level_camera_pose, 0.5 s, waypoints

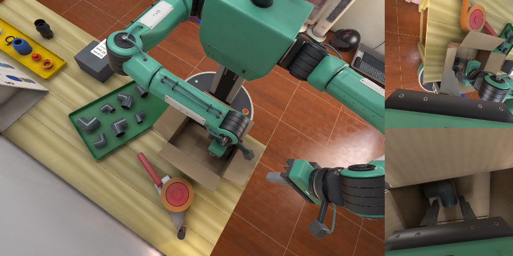R 174 729 215, 1 100 1, -54 1 -84, 44. L 275 534 80, -35 91 23, -77 -42 49, 0. Base. Camera 767, 11 92 36, 99 -12 0
R544682304501600501446501416044 L569633270465591523423458549000 B500500500

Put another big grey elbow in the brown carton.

R534660305501600500442501419047
